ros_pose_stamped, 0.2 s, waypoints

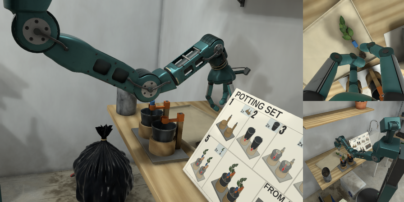R 676 -214 1028, 10 -21 -97, -97 -23 -5, 29, tips 0 18 126, 22 12 152, -22 13 153. Base. Camera -228 -717 1367, 68 66 -32, 71 -70 7
pose: {position: {x: 0.6762, y: -0.2141, z: 1.0280}, orientation: {x: 0.777, y: -0.619, z: 0.103, w: 0.050}}
gripper: {position: 0.0288}
thumb: {thumb_x: 0.0000, thumb_y: 0.0181, thumb_z: 0.1256}
index: {index_x: 0.0216, index_y: 0.0125, index_z: 0.1522}
middle: {middle_x: -0.0217, middle_y: 0.0125, middle_z: 0.1529}
base: {forward: 0.0000, left: 0.0000, turn_left: 0.000}

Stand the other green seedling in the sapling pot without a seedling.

pose: {position: {x: 0.6754, y: -0.2165, z: 1.0052}, orientation: {x: 0.731, y: -0.681, z: 0.040, w: 0.019}}
thumb: {thumb_x: 0.0000, thumb_y: 0.0181, thumb_z: 0.1241}
middle: {middle_x: -0.0218, middle_y: 0.0126, middle_z: 0.1528}
